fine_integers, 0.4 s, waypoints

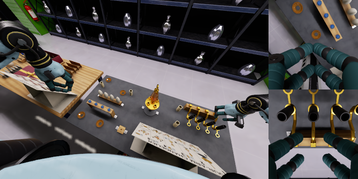R 417 -481 194, 16 -4 -99, 25 97 0, 28, tips 19 -22 131, 19 22 131, -19 22 131, -19 -22 131. L 340 370 400, 0 0 -100, 67 -74 0, 0, tips 19 6 130, 19 -7 131, -19 -5 130, -19 9 131. Base. Head 9 53. Camera 125 11 733, 60 9 -80, 15 -99 0
41702,-48140,19410,3679,29539,-320,2821,1858,-2195,13132,1857,2246,13081,-1857,2246,13081,-1857,-2247,13082,34043,37034,39969,29328,11233,-42,0,1907,596,12997,1857,-710,13072,-1857,-468,13013,-1857,864,13066,0,0,0,1543,9181

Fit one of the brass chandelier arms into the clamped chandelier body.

46509,-49311,13029,3681,29550,-322,1581,1858,-1863,13134,1857,1955,13111,-1857,1956,13111,-1857,-1958,13112,34116,37031,39941,29332,11228,-47,0,1906,425,12923,1857,-281,12853,-1857,-80,12829,-1857,516,12900,13,-8,3,1543,9181
